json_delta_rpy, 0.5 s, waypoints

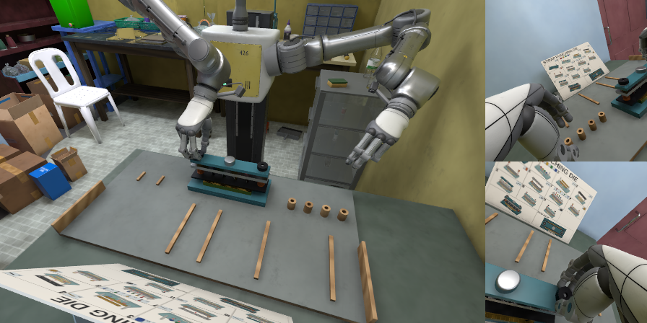R 611 45 126, 0 0 -100, 96 -29 0, 18, tips 16 33 133, 27 65 134, 5 70 135, -11 47 60. L 549 460 151, 17 -33 -93, -93 26 -27, 37, tips 14 -24 134, 25 -77 135, 7 -77 135, -11 -43 71. Base. Camera 1085 298 517, -75 -20 -63, -27 96 2

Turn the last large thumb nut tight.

{"right": {"position": {"x": -0.2, "y": 0.0, "z": 0.0}, "rotation": {"roll": -0.2, "pitch": 0.1, "yaw": -0.2}, "grip": 0.20, "thumb": {"thumb_x": -0.1, "thumb_y": -1.7, "thumb_z": 0.1}, "index": {"index_x": -0.7, "index_y": 0.3, "index_z": 0.1}, "middle": {"middle_x": 1.0, "middle_y": 1.4, "middle_z": 0.0}, "ring": {"ring_x": 0.0, "ring_y": 0.1, "ring_z": 0.0}}, "left": {"position": {"x": -0.2, "y": -0.2, "z": 0.3}, "thumb": {"thumb_x": -0.3, "thumb_y": -0.2, "thumb_z": 0.0}, "index": {"index_x": 0.5, "index_y": 0.3, "index_z": 0.0}, "ring": {"ring_x": 0.0, "ring_y": 0.0, "ring_z": 0.1}}, "base": {"forward": -0.1, "left": -0.1, "turn_left": 0.0}}
